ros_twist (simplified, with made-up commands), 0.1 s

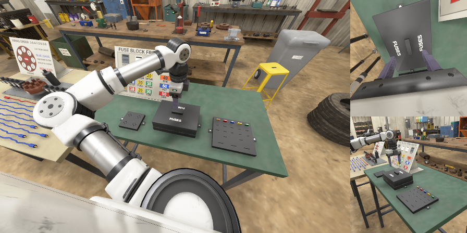R 646 100 162, 0 -1 -100, 100 -1 0, 69. Base. Camera 245 18 541, 62 15 -77, 23 -97 0

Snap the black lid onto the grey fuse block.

twist: {linear: {x: 0.000, y: -0.003, z: 0.133}, angular: {x: 0.00, y: 0.00, z: 0.00}}
gripper: {position: 0.109}
cmd_vel: {linear: {x: 0.000, y: 0.000}, angular: {z: 0.00}}
